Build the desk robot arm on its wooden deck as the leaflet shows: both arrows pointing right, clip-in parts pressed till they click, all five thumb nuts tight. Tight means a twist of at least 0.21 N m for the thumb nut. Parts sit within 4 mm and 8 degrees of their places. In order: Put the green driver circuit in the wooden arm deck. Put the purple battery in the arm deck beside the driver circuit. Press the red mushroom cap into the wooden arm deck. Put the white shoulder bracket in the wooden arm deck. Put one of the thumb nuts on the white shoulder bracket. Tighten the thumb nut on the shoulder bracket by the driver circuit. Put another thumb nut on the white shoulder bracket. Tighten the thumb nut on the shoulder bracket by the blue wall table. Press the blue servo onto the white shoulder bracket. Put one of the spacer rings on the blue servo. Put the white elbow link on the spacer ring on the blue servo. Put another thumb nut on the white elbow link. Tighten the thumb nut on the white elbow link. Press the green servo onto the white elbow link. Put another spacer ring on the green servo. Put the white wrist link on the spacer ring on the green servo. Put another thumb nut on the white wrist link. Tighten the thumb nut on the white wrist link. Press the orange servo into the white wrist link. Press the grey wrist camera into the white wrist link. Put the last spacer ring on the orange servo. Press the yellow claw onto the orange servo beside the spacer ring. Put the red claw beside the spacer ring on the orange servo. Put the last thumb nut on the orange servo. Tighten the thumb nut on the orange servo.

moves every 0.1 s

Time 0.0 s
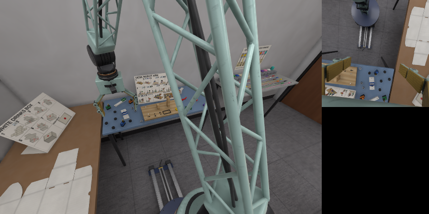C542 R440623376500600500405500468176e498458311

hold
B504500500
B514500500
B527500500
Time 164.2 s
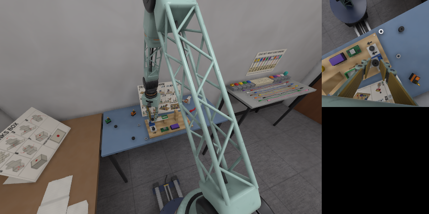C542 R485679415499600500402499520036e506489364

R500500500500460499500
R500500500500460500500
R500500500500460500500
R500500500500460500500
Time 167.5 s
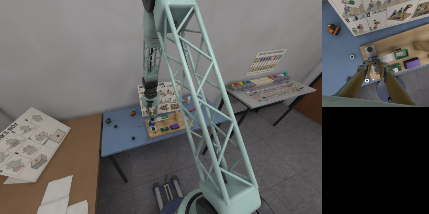C542 R485679415500600500598500479026e505490364

R500500500500540500500
R500500500500541500500
R500500500500540500500
R500500500500540500500
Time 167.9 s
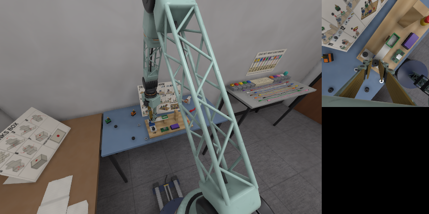C542 R485679415500600500569500427026e505490364

R500500500500540500500
R500500500500540500500
R500500500500540500500
R500500500501540500500
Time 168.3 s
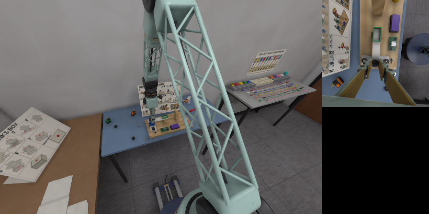C542 R485679415500600500515500401026e505490364

R500500500501540500500
R500500500500540500500
R500500501500541500500
R500500500501541500500
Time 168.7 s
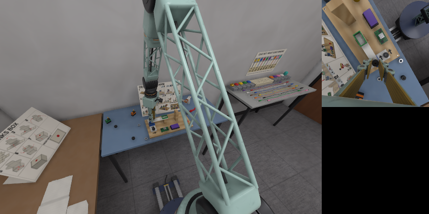C542 R485679415500600500456500410026e505490364

R500500500501540500500
R500500501500539500500
R500500501500540500500
R500500500500540500500
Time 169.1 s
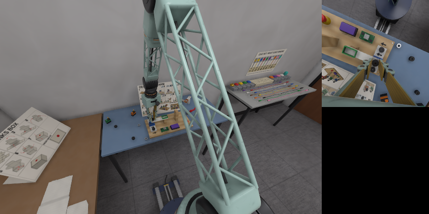C542 R485679415500600500413500451026e506490364

R500500500501540500500
R500500501500540500500
R500500501500540500500
R500500501500540500500
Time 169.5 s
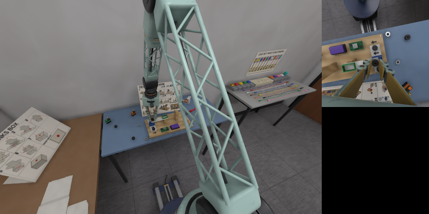C542 R485679415500600499400500509026e506490364

R500500500501540500500
R500500501500540500500
R500500501500540500500
R501500501500540500500
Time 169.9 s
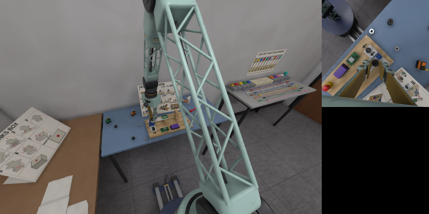C542 R485679415500600500423500564026e506490364

R501500500500540500500
R500500500500540500500
R500500500500540499500
R500500500500540500500
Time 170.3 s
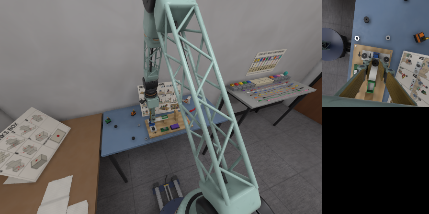C542 R485679415500600500472500596026e506490364

R501500500500540500500
R501500500500540500500
R501500500500540500500
R501500500500540500500
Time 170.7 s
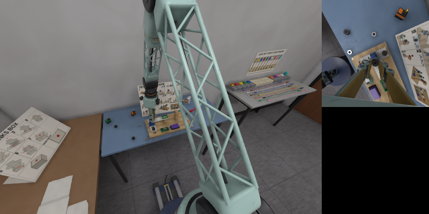C542 R485679415499600500532500595026e506489364

R500500500500540500500
R500500500500541500500
R501500500500538500510
R501500500499523500500
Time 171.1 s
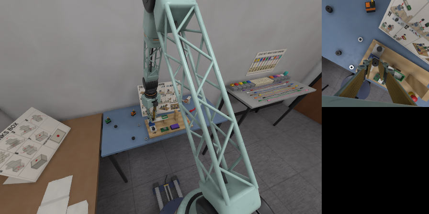C542 R485679415500600500579500561028e506489364

R500500500500508500500
hold
hold
hold
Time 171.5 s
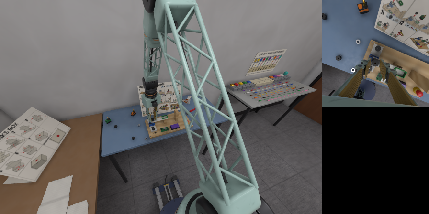C542 R485679415500600500584500555036e505489364

R500500500500483500500
R500500500500466500500
R500500500500460500500
R500500500500460500500
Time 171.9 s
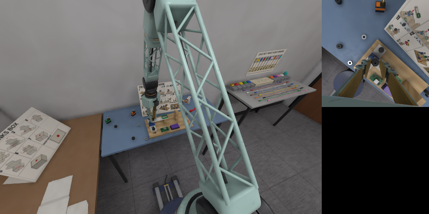C542 R485679415500600500556500583036e506489364

R500500500500460500500
R500500500500460500500
R500500500500460500500
R500500500500460499500
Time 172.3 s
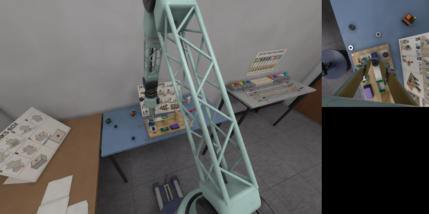C542 R485679415499600500499500600036e506489364

R500500500500460499500
R500500500500460500500
R501500500500459500500
R500500500500460500500
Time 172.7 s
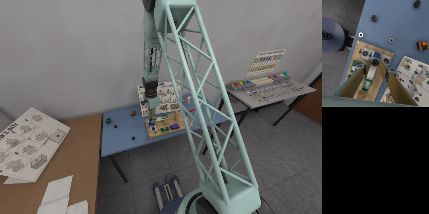C542 R485679415500600500442500582036e505490364

R499500500500460500500
R500500500500460500500
R500500500500460500500
R500500500500460500500
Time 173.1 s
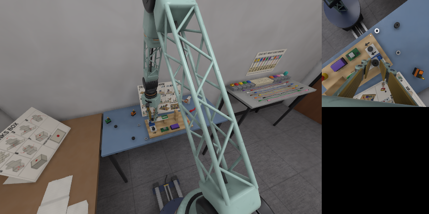C542 R485679415500600500406500535036e506489364

R500500500500460500500
R500500500500460500500
R500500500500460500500
R500500500500460500500
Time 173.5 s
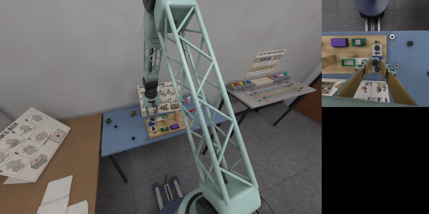C542 R485679415500600500403500475036e506489364

R500501500500460500500
R500501500500460500500
R500500500500460500500
R500499500500460500500
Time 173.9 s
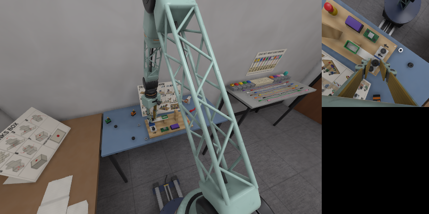C542 R485679415500600500434500425036e506490364

R500500500500460500500
R500500500500460500500
R500500500501460500500
R500500500501460500500
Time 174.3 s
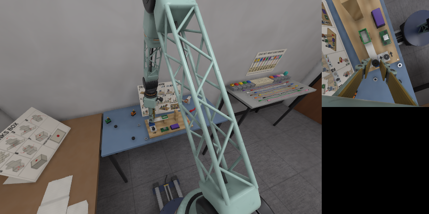C542 R485679415500600500488500401036e506490364

R500500500500460500500
R500500500500460500500
R500500500500460500500
R500500500500460500500
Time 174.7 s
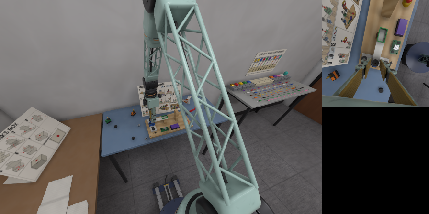C542 R485679415500600500547500412036e506490364

R500500500500460500500
R501500500500460500500
R500500500500460500500
R500500500500460500500
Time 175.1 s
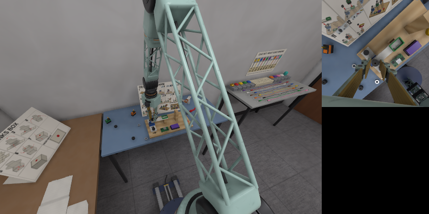C542 R485679415500600500589500454036e506490364

R500500500500460500500
R500500500500460500500
R500500500500463500464
R500500500500477500500
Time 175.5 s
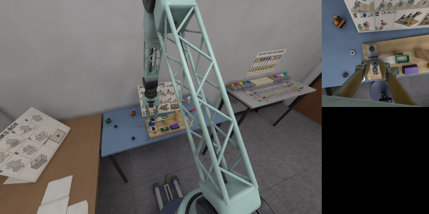C542 R485679415500600500599500511036e506490364

R500500500500492500500
hold
hold
hold
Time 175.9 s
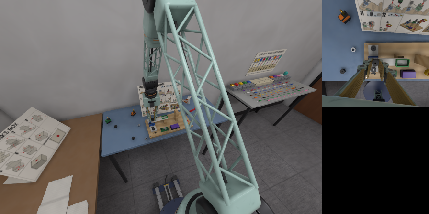C542 R485679415500600500598500518026e505490364

hold
hold
R500500500500516500500
R500500500500533500500
R500500500500540500500
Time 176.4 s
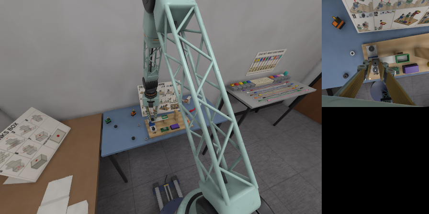C542 R485679415500600500600500494026e505490364

R500500500500541500500
R500500500500541500500
R500500500500540500500
R500500500500540500500
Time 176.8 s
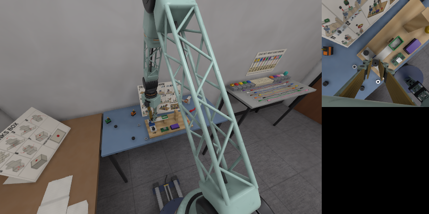C542 R485679415500600500579500438026e506490364

R500500500500540500500
R500500500500540500500
R500500500500540500500
R500500500500540500500
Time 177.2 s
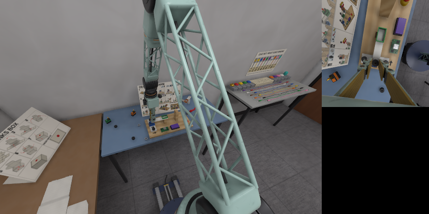C542 R485679415500600500530500404026e506490364

R500500500500540500500
R500500500500540500500
R500500500500540500500
R500500500500540500500
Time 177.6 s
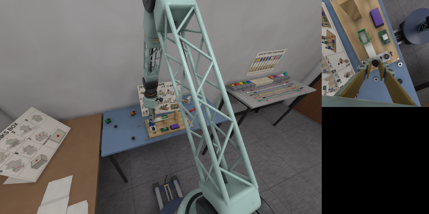C542 R485679415500600500470500404026e506490364

R500500500500540500500
R500500500500541500500
R500500500500541500500
R500500500500540500500
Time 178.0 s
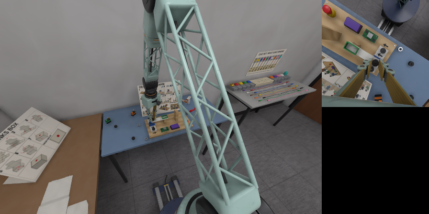C542 R485679415500600500421500439026e505490364

R500500500500540500500
R500500500500540500500
R500500501500540500500
R500500501500540500500
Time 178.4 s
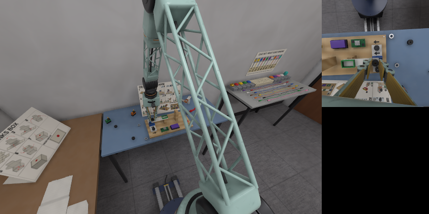C542 R485679415500600500400500494026e505490364

R500500500500540500500
R500500500500540500500
R500500500500540500500
R501500500500541500500
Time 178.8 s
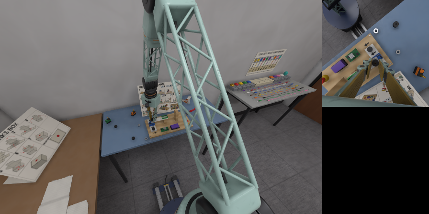C542 R485679415500600500414500551026e505490364

R500500500500541500500
R500500500500540500500
R500500500500540500500
R501500500500540500500
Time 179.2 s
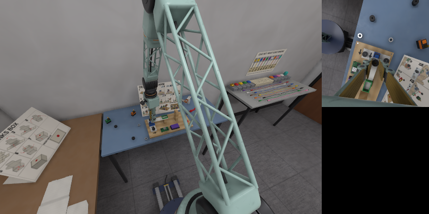C542 R485679415500600500459500591026e505490364

R501500501500540500500
R500500500500540500500
R500500500500540500500
R500500500500540500500
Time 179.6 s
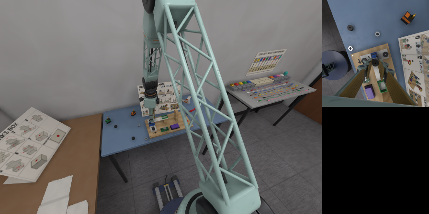C542 R485679415500600500518500598026e505490364

R501500500500540500500
R501500500500541500500
R500500500500541500500
R500500500500537500510
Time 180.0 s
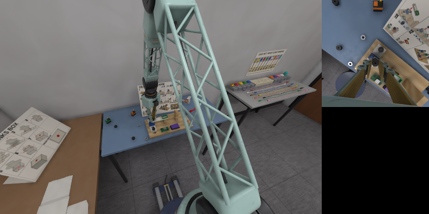C542 R485679415500600500571500570026e505490364

R500500500500523500500
hold
hold
hold
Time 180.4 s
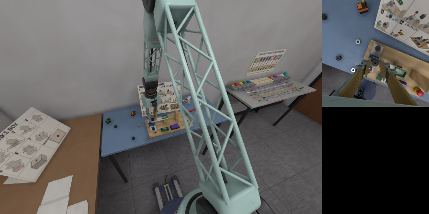C542 R485679415500600500584500555036e505490364

hold
R500500500500483500500
R500500500500466500500
R500500500500459500500
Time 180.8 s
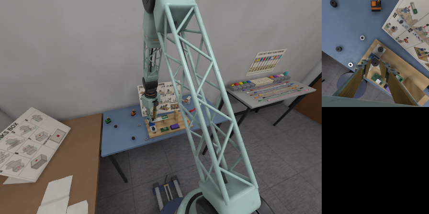C542 R485679415500600500562500578036e505490364

R500500500500458500500
R500500500500458500500
R500500500500459500500
R500500500500459500500
